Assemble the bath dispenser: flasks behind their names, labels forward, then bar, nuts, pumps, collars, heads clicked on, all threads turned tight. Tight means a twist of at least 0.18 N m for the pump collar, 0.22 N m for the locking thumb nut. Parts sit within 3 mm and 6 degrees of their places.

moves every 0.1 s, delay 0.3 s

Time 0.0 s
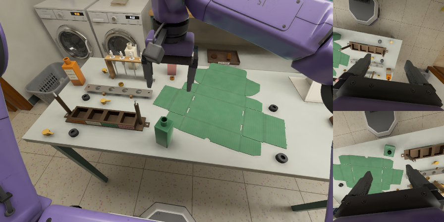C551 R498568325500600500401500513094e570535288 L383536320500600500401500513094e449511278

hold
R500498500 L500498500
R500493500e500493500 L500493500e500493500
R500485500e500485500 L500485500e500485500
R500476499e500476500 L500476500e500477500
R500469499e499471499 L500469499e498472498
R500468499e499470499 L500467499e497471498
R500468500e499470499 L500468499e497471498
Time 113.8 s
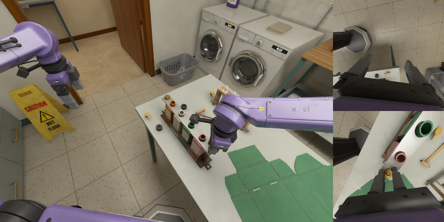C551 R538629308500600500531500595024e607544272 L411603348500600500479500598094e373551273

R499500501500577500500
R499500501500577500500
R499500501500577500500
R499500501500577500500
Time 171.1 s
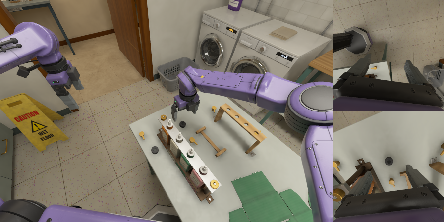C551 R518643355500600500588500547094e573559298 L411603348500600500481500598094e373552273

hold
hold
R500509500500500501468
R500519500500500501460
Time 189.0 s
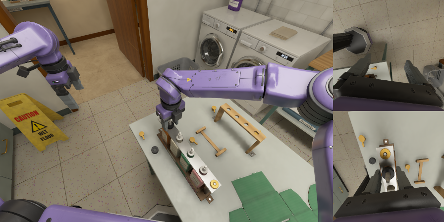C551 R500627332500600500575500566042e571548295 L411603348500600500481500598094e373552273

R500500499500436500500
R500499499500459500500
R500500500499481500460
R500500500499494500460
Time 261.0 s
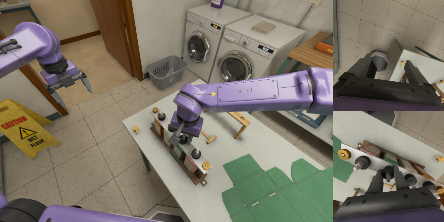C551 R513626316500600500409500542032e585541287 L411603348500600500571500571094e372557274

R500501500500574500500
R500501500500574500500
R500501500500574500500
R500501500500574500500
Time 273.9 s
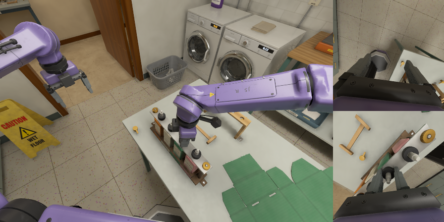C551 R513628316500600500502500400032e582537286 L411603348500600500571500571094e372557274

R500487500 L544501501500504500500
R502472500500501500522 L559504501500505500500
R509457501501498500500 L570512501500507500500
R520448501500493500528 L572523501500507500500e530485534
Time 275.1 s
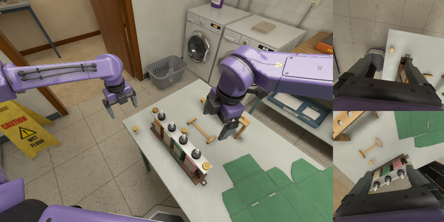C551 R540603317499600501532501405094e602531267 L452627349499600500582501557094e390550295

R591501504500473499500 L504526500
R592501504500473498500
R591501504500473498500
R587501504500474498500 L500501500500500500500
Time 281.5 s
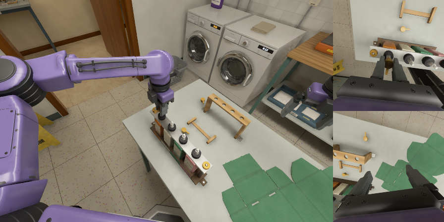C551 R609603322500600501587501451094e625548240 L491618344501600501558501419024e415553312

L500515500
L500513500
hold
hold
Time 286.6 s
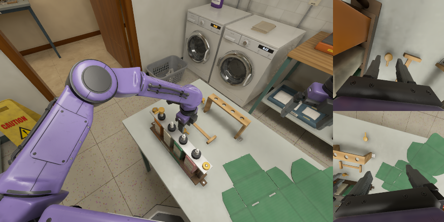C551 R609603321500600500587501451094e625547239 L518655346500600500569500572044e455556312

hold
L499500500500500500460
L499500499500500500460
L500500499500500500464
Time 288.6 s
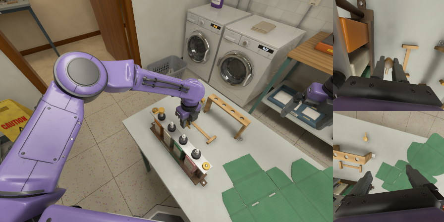C551 R609603321499600500587501451094e625548239 L519641344501600501588499547024e450550312

L505449445500556500500e483483492
L506463434500555500500e487487493
L506479427500552501500e493492496
L506489427499546501500e499496498
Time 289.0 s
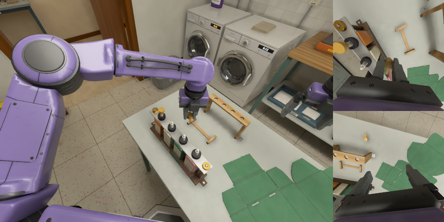C551 R609603321499600500587501451094e625547239 L520617335500600500600500492024e442541309

L505497438499537501500
L504500453499527500500
L502501472499516500500
hold
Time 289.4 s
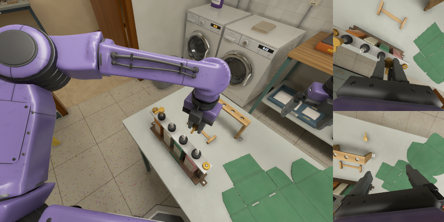C551 R609603321500600500587501451094e625547239 L521607314500600501578501437024e439537307

L500500496
L500500499
hold
hold
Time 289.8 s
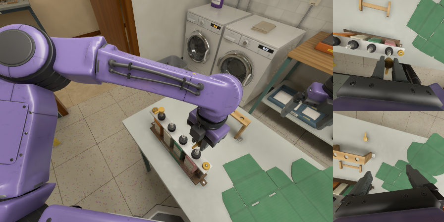C551 R609603321499600500587501451094e624547239 L522607301500600500561500420024e440537307

L500512500500501500500
L501523500
L500529500
L501526500
L500516500
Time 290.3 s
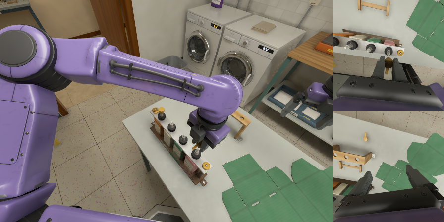C551 R609603321499600500587501451094e625547239 L523608301500600500560500420024e440538307

hold
hold
hold
L500505500
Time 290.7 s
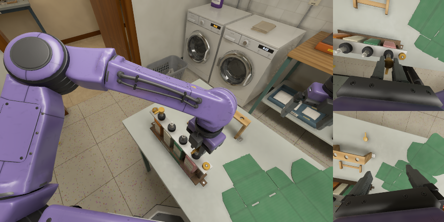C551 R609603321499600500587501451094e625547238 L523616301500600500560500420024e442541309

L500509500
L500513500
L499515500
L500514500
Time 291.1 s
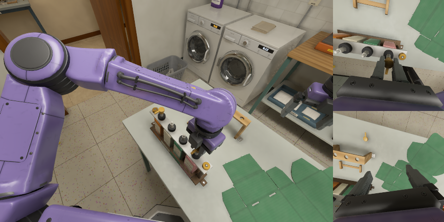C551 R609603321500600500587501451094e625547239 L523617301500600500560500420024e442541309

L500513500
hold
hold
L499504500e499505502
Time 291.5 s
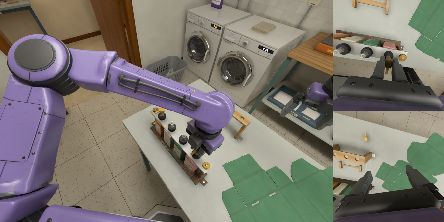C551 R609603322500600501587501451094e625548239 L523619302501600500560500420024e442542310

L500499500
L500498500
hold
L499498499500501500500
hold
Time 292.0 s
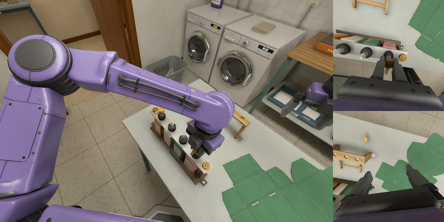C551 R609602321500600500587501451094e625547239 L523618301500600500560500420024e442543310

hold
hold
R496500512500502500500 L500499500500500500514
R492501527500504500500 L500497500
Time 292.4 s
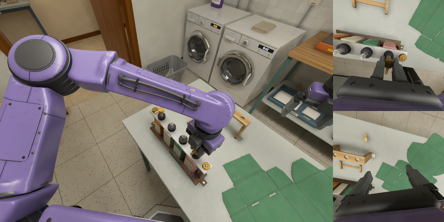C551 R609602321499600500587501451094e624547238 L523618301500600500559500420024e441543310

R486505548500507500500 L500488500
R482513564500510500500 L497477501500499500540
R479527570500512500500 L485467506500493500540
R478542568501513500500 L469461513500485500540
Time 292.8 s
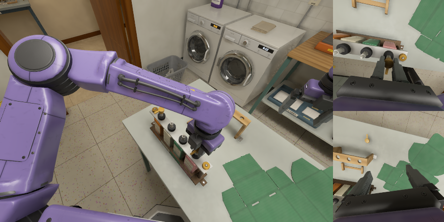C551 R608602326499600500586501449094e623546242 L523618301500600500559500419024e441543310

R481559556501513500500 L449469520500476500540e447482487
R485572545501513500500 L436475526500470500530e436486484
R490579532501512500500 L428483530500467500500e430492480
R493579522501512500500 L425490531499466501500e430498477
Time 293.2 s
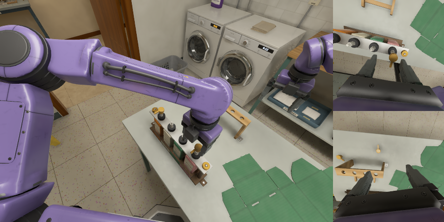C551 R602612348500600499578500438094e613543264 L517608304500600500566500425064e437538307

R496567513502509500500 L423496531499466501500
R498551508502507500500 L422499530499466501500
R499531505 L422500530500466501500
L422501531500466501500
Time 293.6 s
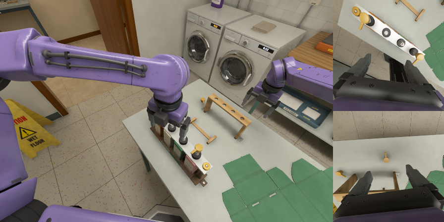C551 R599637358500600499569499428094e607555278 L495603313501600500589499454094e415534301

L422501531500466501500e451520469
L422501532500466501500e455524470
L422501531500466501500e461525471
L422502532500465501500e467525473
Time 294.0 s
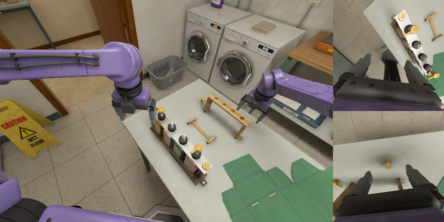C551 R598647360499600500566500425094e605562282 L469602324501600500600499491094e394538291

L422502532499465501500e472524475
L422502532499466501500
L424501531499467502500
L428501529500469502500
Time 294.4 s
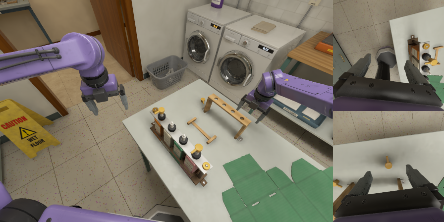C551 R598647360499600500566501425094e605562282 L444602334501600501596498529094e380546281

L441501524500474502500
L455501518500480501500
L473501510500488501500
L486501505
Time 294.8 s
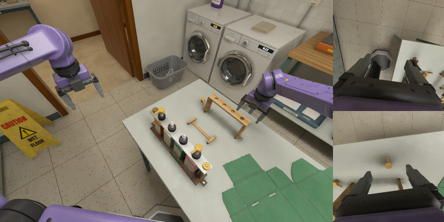C551 R598647360500600500566501425094e606562282 L423602343501600500581499558094e374552275

hold
hold
hold
R500509500500501500464
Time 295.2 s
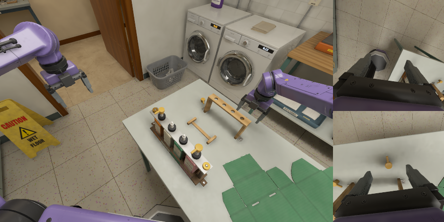C551 R598647360500600500566501425094e606562282 L411603348501600500569500572094e373554273

R500519500499501499460
R499531499499501499460
R499536499500501500486
R499535499500501500500
R500529500
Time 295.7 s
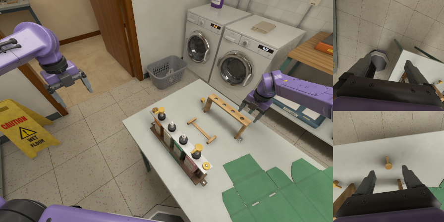C551 R598649361500600500565500424058e605563283 L411603348500600500569500572094e373554273

R500518500
hold
hold
R500500500500500500460
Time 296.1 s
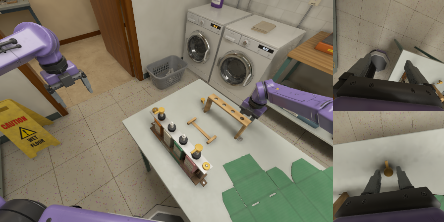C551 R598659360500600500565500424044e604569285 L411603348500600500569500572094e372554273

R500500499500500500460
R500500500500500500460
R500500500500500500490
R500500500500500500490
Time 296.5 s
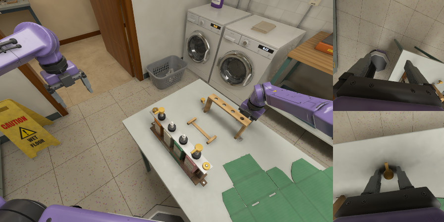C551 R598663360500600500564500424042e603571285 L411603348500600500569500572094e373554273

R500500500500500500490
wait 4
R499489499500499500500
R498476499500495500500
R494457497500483500500
R489442493500468500500
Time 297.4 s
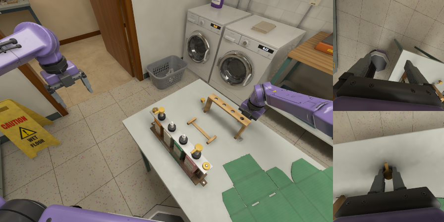C551 R598663360500600500564500424024e603571285 L411603348500600500569500572094e373554273

R484429491500455500500
R480422488500447500500
R476421487499443500500
R472424484499441500500
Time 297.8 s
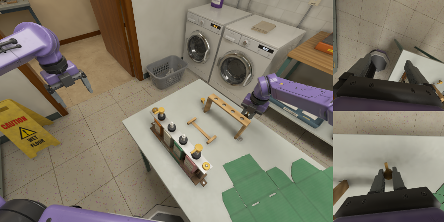C551 R596649359500600500579500439024e605564283 L411603348500600500569500572094e372554273

R466432481499440500500
R459442477499440500500
R450455472499440500500
R442466467499439500500
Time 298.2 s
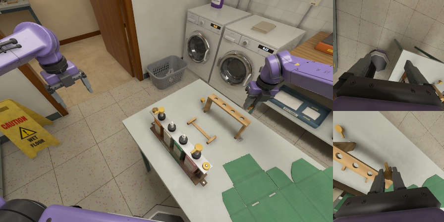C551 R589627356500600501599500490024e607550276 L411603348500600500569500572094e372554273

R434479463499440500500e493480492
R428488460499440500500e490483496
R424495459499441501500
R423498458499441501500
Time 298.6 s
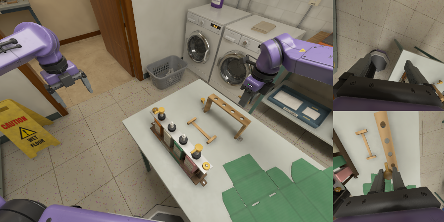C551 R572609346501600501578499562024e607541271 L411603348500600500569500572094e372554273

R423500457499442501500
R423501457499442501500
R424501457500443501500
R427501459500446501500
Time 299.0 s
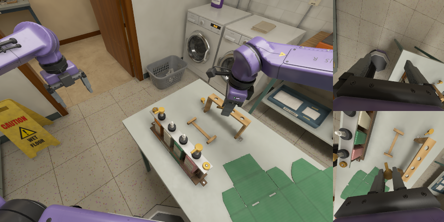C551 R548606333501600501523499597024e603536270 L411603348500600500569500572094e373554273

R439500465499455501500
R454500474499465501500
R472500485499479501500
hold
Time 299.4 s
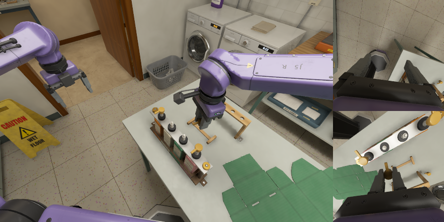C551 R524607319500600501461499592024e595533275 L411603348500600500569500572094e373554273

hold
hold
hold
hold
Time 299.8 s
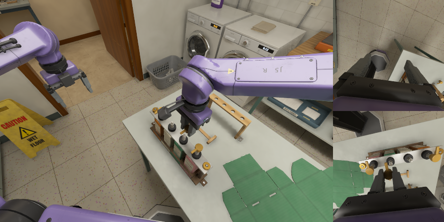C551 R514607314500600500440500580024e589533279 L411603348500600500569500572094e373554273

R497508502500501500500
R496515504500502499500
R495522504
R496523504
R497520502501501500500
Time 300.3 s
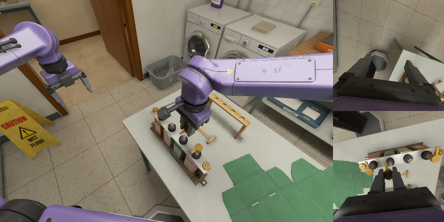C551 R514608314500600500440500580024e588533279 L411603348500600500569500572094e373554273

R499515501
R500509499
hold
hold
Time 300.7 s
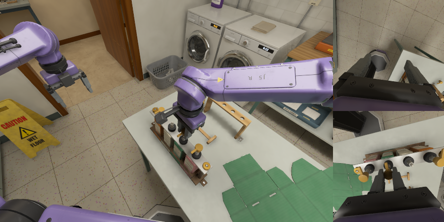C551 R513614315501600500441500581024e586535283 L411603348500600500569500572094e373554273

hold
R500505500
R500509500
R500513500
R500514500
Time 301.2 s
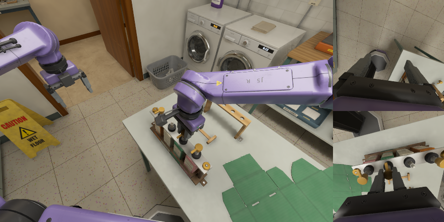C551 R512616315500600501442500581024e586536283 L411603348500600500569500572094e373554273

R500513500499500500500
R500511500
hold
hold
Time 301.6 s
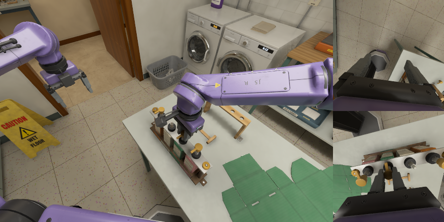C551 R512618316500600501442499581024e585537285 L411603348500600500569500572094e372554274

R500504500
R500499500
R500498500
hold
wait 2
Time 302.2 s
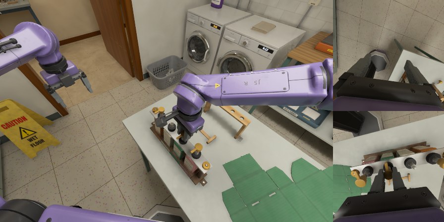C551 R512618316500600501442500581024e586537284 L411603348500600500569500572094e372554274

R500499499500500500514
hold
hold
hold
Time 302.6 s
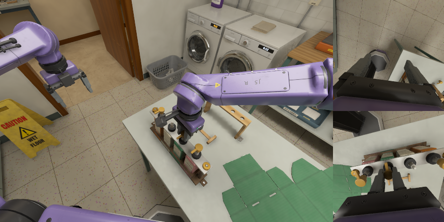C551 R512618315500600500442500581024e586537284 L411603348500600500569500572094e373554273

R501498500
R501492500
R500483500500500500540
R500473500500500500540
R500467500500500500540
